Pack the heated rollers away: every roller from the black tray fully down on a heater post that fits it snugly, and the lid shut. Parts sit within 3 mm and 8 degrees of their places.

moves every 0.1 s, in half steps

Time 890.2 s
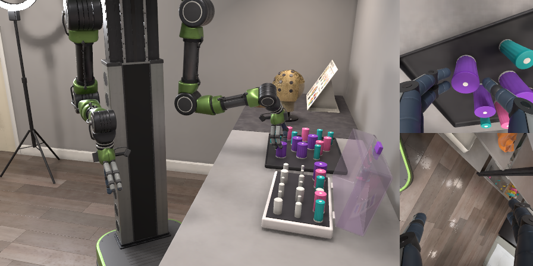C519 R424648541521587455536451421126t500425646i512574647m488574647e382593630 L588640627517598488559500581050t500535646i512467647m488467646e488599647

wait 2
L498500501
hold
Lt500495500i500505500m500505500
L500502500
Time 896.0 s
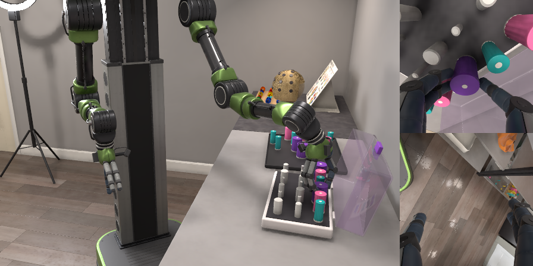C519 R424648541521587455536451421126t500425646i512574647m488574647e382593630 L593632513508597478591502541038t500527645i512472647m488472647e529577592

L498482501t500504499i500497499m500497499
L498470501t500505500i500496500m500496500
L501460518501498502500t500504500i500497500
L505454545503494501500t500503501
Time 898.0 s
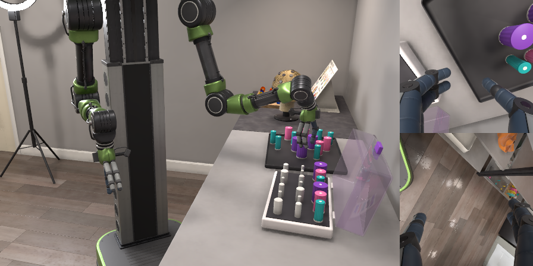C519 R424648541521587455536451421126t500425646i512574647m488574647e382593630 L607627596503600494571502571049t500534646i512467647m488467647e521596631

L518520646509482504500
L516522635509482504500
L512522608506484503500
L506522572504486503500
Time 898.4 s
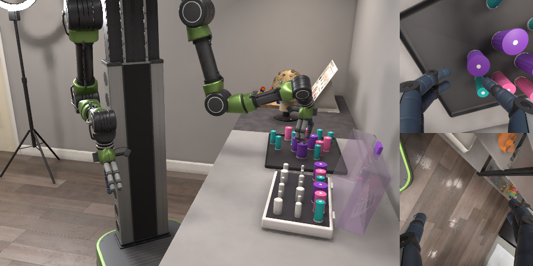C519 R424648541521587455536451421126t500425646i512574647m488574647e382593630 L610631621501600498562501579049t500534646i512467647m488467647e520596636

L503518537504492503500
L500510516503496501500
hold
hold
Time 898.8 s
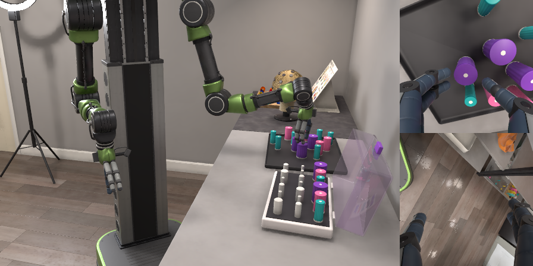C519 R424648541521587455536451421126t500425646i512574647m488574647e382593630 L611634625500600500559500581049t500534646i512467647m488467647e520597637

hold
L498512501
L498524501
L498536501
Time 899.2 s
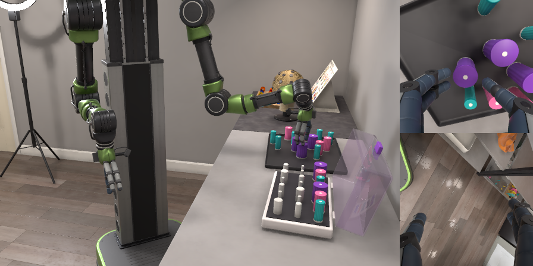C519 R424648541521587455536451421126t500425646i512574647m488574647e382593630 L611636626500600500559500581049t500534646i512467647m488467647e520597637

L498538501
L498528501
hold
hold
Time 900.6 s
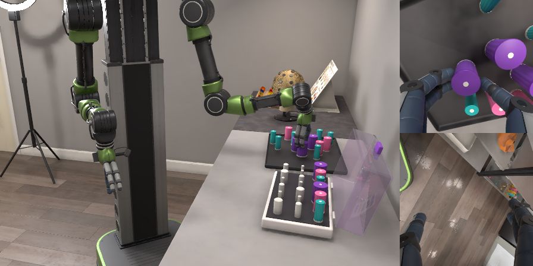C519 R424648541521587455536451421126t500425646i512574647m488574647e382593630 L610638624500600500559500581038t500528646i512473647m488473647e519597637

L466444398502510499500t500486495i500511497m500510497
L459442378502512499500t500487496
L457446366500514500500t500487496i500512497m500511497
L455448362500514500500t500490497i500511497m500509498
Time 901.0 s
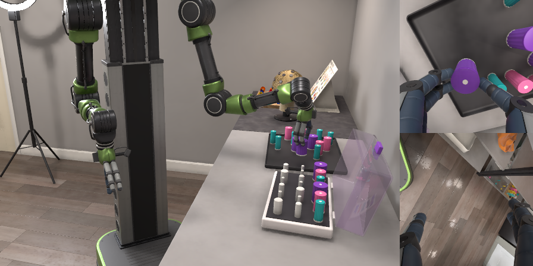C519 R424648541521587455536451421126t500425646i512574647m488574647e382593630 L606630610501600501563499578035t500526645i512472647m488475646e520596632

L457452361500516500500t500488497i500513497
L457454361500516500500i500514496
L457458361498518501500t500491498i500511497m500504499
L456460360498518501500t500490498i500512497m500505499
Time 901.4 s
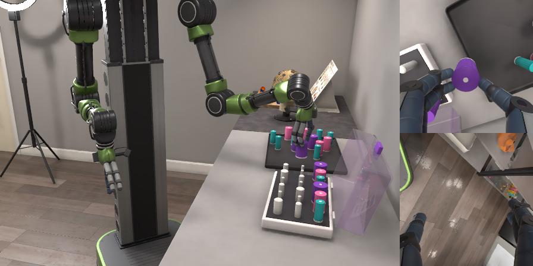C519 R424648541521587455536451421126t500425646i512574647m488574647e382593630 L598622585501600501570498571035t500527645i512472647m488476646e522594623

L455464358498518501500t500489497
L457468357498518501500t500488497m500506499
L458476356498516501500i500513497
L458482356498516501500t500487496m500507498
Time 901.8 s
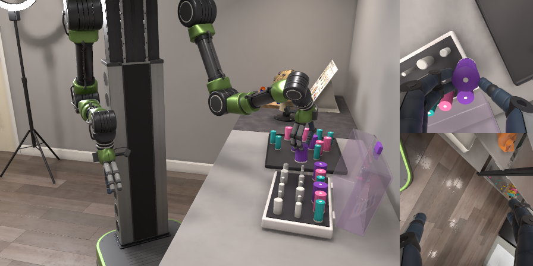C519 R424648541521587455536451421126t500425646i512574647m488574647e382593630 L592617562501600501577499564035t500526645i512472647m488476646e525590612

L457488354498516501500i500514496
L457492354498516501500
L457496354498516501500
L458498356497516499500
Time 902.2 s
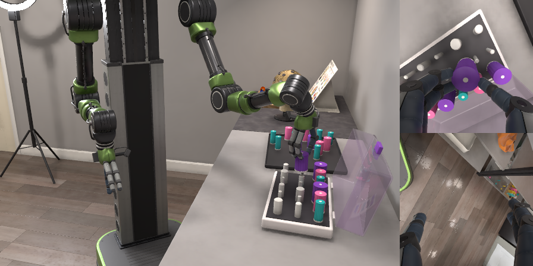C519 R424648541521587455536451421126t500425646i512574647m488574647e382593630 L585616538501600501582499557035t500526645i512472647m488476646e526582598

L460500362497514499500
L462504375498512501500
L472508408498510501500
L483512445498508501500
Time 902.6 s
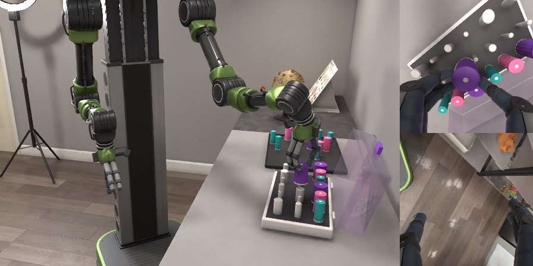C519 R424649540521587455536451421126t500425646i512574647m488574647e382593630 L579617517500600501586499551035t500526645i512472647m488476646e526573585

L492510477
hold
hold
hold
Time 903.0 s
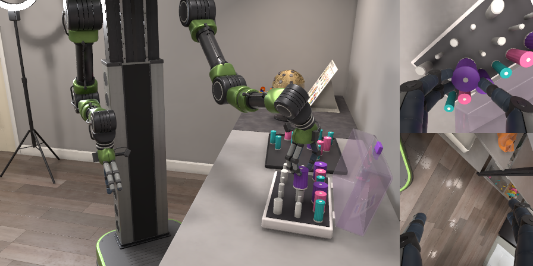C519 R424648541521587455536451421126t500425646i512574647m488574647e382593630 L578618514500600500587500549035t500526645i512472647m488476646e526571583

hold
L498500501
L499506503498500501500
L499510503
L500514504
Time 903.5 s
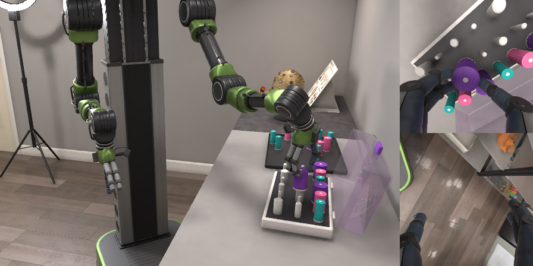C519 R424648541521587455536451421126t500425646i512574647m488574647e382593630 L578620514500600499587501549035t500526645i512472647m488476646e526572584

L500514504498500501500
L500514504t500489497
L501514502497500499500t500492498i500511497m500504499
L501512502
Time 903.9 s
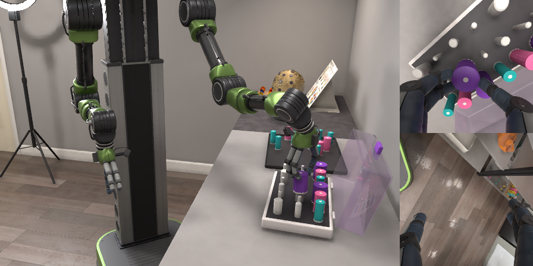C519 R424648540521587455536451421126t500425646i512574647m488574647e382593630 L578622514499600499587501549035t500526645i512472647m488476646e526572584

L499512503498500501500
L500512504498500501500
L500514504
L500514504
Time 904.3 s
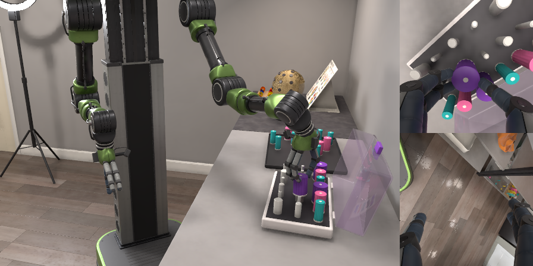C519 R424648541521587455536451421126t500425646i512574647m488574647e382593630 L579624514499600498587502549036t500527645i512472647m488476646e526573585

L499516503498500501500t500491498
L500516504t500490498i500513497m500505499
L500518504t500488497i500514497m500506499
L498518505m500507499
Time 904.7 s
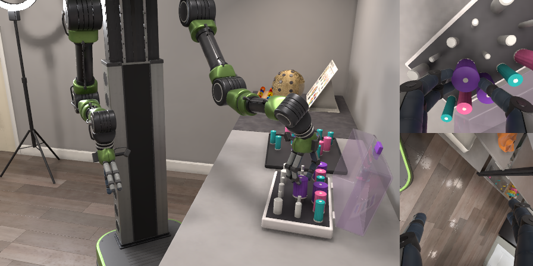C519 R424649540521587455536451421126t500425646i512574647m488574647e382593630 L579626514499600497587503549035t500526645i512472647m488476646e526573585

L498520505t500488497
L499496503i500514496
hold
L498488505
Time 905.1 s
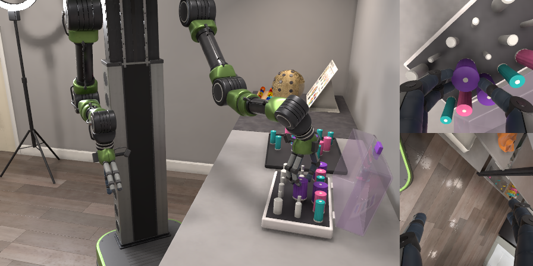C519 R424649540521587455536451421126t500425646i512574647m488574647e382593630 L579627514498600497587503549035t500526645i512472647m488476646e526573585

hold
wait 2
L499498503
L500504500
L500508500
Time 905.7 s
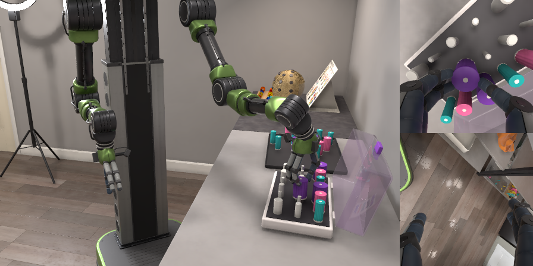C519 R424648540521587455536451421126t500425646i512574647m488574647e382593630 L579627514499600497587503549035t500526645i512472647m488476646e526573585

L500512500
L499516503
L499516503
hold
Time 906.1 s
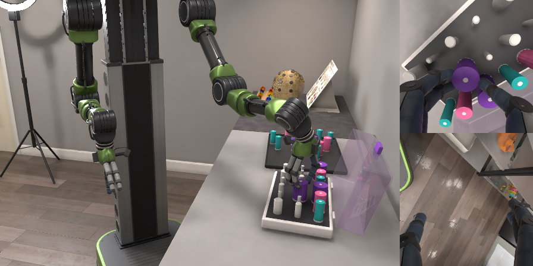C519 R424649540521587455536451421126t500425646i512574647m488574647e382593630 L579629514499600497587503549035t500526645i512472647m488476646e526572585

L499506503
hold
L499500503
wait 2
L499498503t500494498i500507498m500504499
L499496503t500499500i500501500m500501500
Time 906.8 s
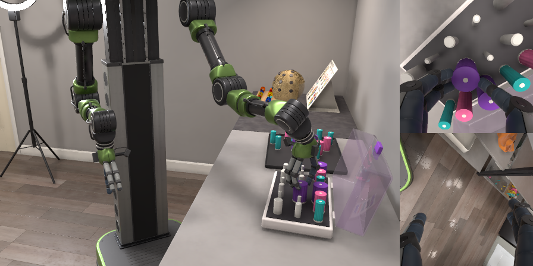C519 R424649540521587455536451421126t500425646i512574647m488574647e382593630 L579630514499600497587503549036t500527645i512472647m488476646e526572585

L499492503t500502500i500499500m500498500
L499488503t500503500i500497500m500497500
L499480503t500504500i500497500m500496500
L502474508i500497500
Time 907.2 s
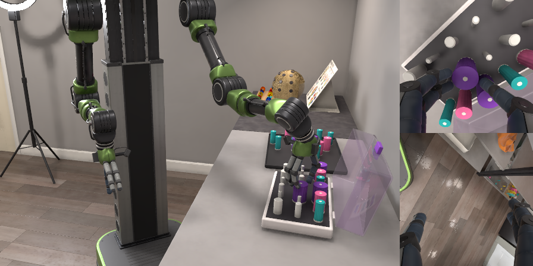C519 R424648541521587455536451421126t500425646i512574647m488574647e382593630 L579628514499600497587503549043t500530645i512469647m488472647e526573585

L511468533500504500500i500499500
L526466563i500501500m500497500
L541470598498506501500t500501500i500501500
L552476622498506501500
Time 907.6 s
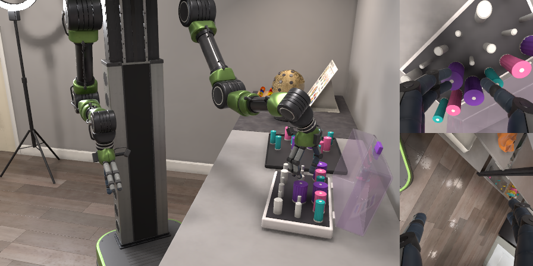C519 R424649540521587455536451421126t500425646i512574647m488574647e382593630 L583623524498600496588503547046t500532645i512469647m488469647e527577590

L557486635500508500500
L560492640500508500500
L560500640503508501500
L560504640503506501500
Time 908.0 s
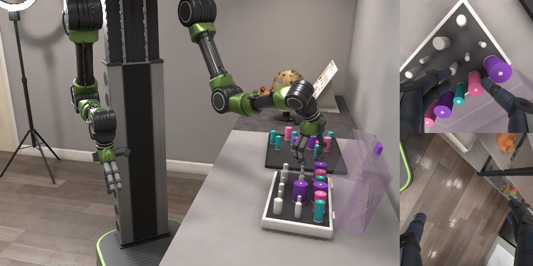C519 R424648541521587455536451421126t500425646i512574647m488574647e382593630 L593622546498600496590504543046t500532645i512469647m488469647e527586605

L560508640503506501500
L560510640502506499500
L558512641503506498500
L558512641503506498500
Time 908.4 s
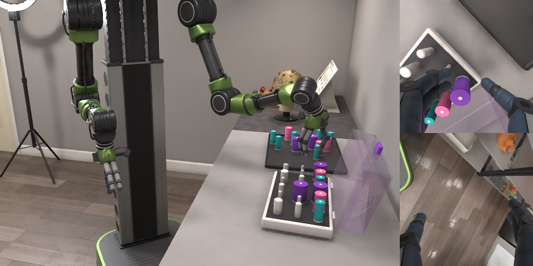C519 R424648541521587455536451421126t500425646i512574647m488574647e382593630 L603624568498600498592503540046t500532645i512469647m488469647e527591616

L557512642503506498500
L556512641503506498500
L556514641503506498500
L558516640501506497500
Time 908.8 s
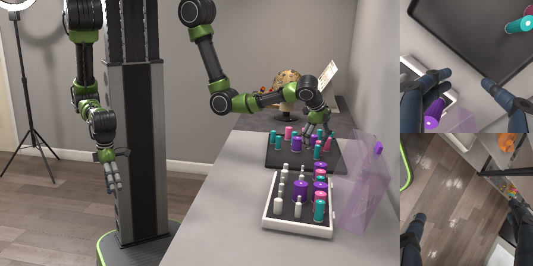C519 R424648541521587455536451421126t500425646i512574647m488574647e382593630 L613626590498600499593502537046t500532645i512469647m488469647e526593626

L558518640501506497500
L558518640
L553520631503504496500
L548520618503504496500
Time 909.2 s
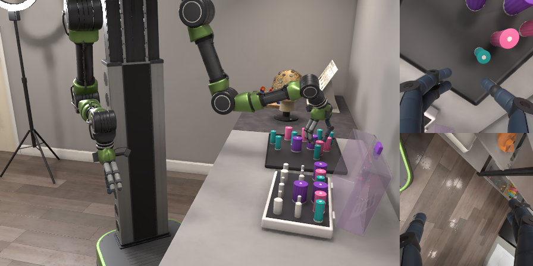C519 R424648541521587455536451421126t500425646i512574647m488574647e382593630 L622630611499600499594501534046t500532645i512469647m488469647e527594633

L532522585503504496500
L518520552501504497500
L506512524
L500506509
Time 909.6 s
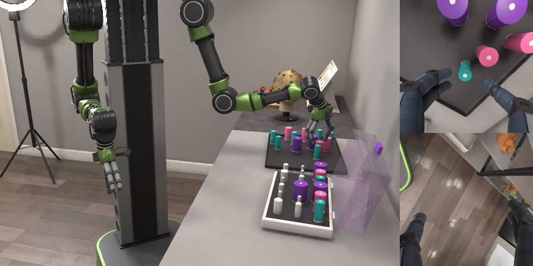C519 R424648541521587455536451421126t500425646i512574647m488574647e382593630 L626633620500600500595500532046t500532645i512469647m488469647e527594636

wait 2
L498498501
hold
L498504501t500496500i500505500m500505500
L497518499
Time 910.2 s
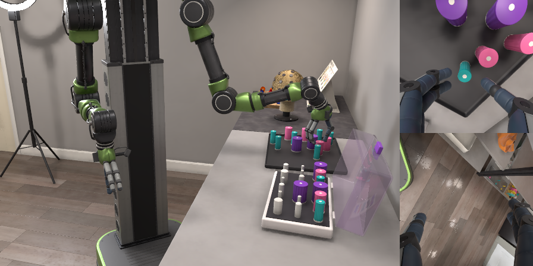C519 R424648541521587455536451421126t500425646i512574647m488574647e382593630 L626633620500600500595500532045t500531645i512469647m488470647e527594636

L497530499t500496500i500505500m500505500
L497538499t500496500i500505500m500504500
L498534501t500498500i500502500m500502500
Lt500494499i500505499m500505499
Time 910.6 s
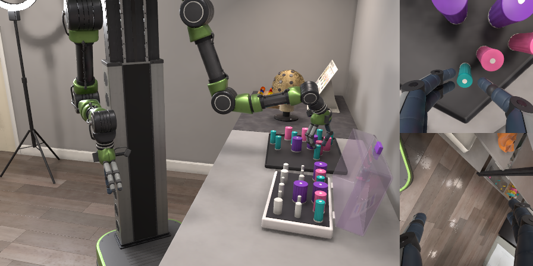C519 R424648541521587455536451421126t500425646i512574647m488574647e382593630 L626639620500600500595500532034t500526645i512475647m488475647e526595636

Lt500499500i500502500m500502500
Lt500494499i500505499m500505499
Lt500501500i500499500m500499500
hold
Lt500502501
Lt500501501
